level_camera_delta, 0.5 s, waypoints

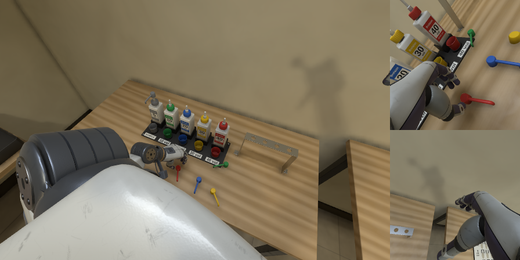R 417 200 321, 0 100 0, 69 0 72, 96, tips 15 -12 123, 21 106 124, 4 106 125, -13 107 122, -28 104 102. L -79 717 359, 3 100 3, -83 4 -56, 37, tips 15 -21 124, 23 -73 126, 6 -73 125, -10 -40 66, -22 -39 59. Base. Head 44 52. Camera 773, 0 79 61, 100 0 0

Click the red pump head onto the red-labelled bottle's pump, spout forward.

R499500501500500500500t500500500 L498519500500500500500t500501500i500501500m500501500r500500500l500500500 B500500500
